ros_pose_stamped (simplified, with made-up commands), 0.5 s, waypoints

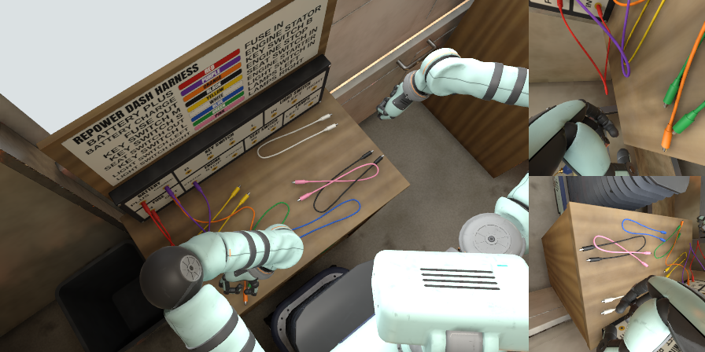R 458 -370 164, 56 -31 -77, -21 84 -49, 10, tips 14 23 90, 14 56 91, 6 36 62. L 305 187 72, -50 35 -79, -66 -75 9, 10, tips 15 -23 90, 15 -56 91, 5 -36 62. Base. Camera 242 159 1075, 25 -18 -95, -60 -80 0
right_pose: {position: {x: 0.4576, y: -0.3697, z: 0.1643}, orientation: {x: -0.178, y: 0.923, z: -0.216, w: 0.264}}
right_gripper: {position: 0.0104}
right_thumb: {thumb_x: 0.0145, thumb_y: 0.0230, thumb_z: 0.0900}
right_index: {index_x: 0.0144, index_y: 0.0559, index_z: 0.0912}
right_middle: {middle_x: 0.0056, middle_y: 0.0362, middle_z: 0.0620}
left_pose: {position: {x: 0.3052, y: 0.1873, z: 0.0724}, orientation: {x: -0.879, y: 0.349, z: 0.317, w: 0.076}}
left_gripper: {position: 0.0102}
left_thumb: {thumb_x: 0.0147, thumb_y: -0.0231, thumb_z: 0.0901}
left_index: {index_x: 0.0150, index_y: -0.0556, index_z: 0.0915}
left_middle: {middle_x: 0.0052, middle_y: -0.0362, middle_z: 0.0622}
base: {forward: 0.0000, left: 0.0000, turn_left: 0.000}

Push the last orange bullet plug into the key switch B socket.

right_pose: {position: {x: 0.4582, y: -0.3693, z: 0.1643}, orientation: {x: -0.178, y: 0.922, z: -0.218, w: 0.265}}
right_gripper: {position: 0.0106}
right_thumb: {thumb_x: 0.0149, thumb_y: 0.0232, thumb_z: 0.0899}
right_index: {index_x: 0.0140, index_y: 0.0559, index_z: 0.0910}
right_middle: {middle_x: 0.0057, middle_y: 0.0362, middle_z: 0.0617}
left_pose: {position: {x: 0.2987, y: 0.1790, z: 0.0307}, orientation: {x: -0.906, y: 0.279, z: 0.303, w: 0.093}}
left_gripper: {position: 0.0104}
left_thumb: {thumb_x: 0.0146, thumb_y: -0.0229, thumb_z: 0.0901}
left_index: {index_x: 0.0150, index_y: -0.0555, index_z: 0.0915}
left_middle: {middle_x: 0.0052, middle_y: -0.0362, middle_z: 0.0623}
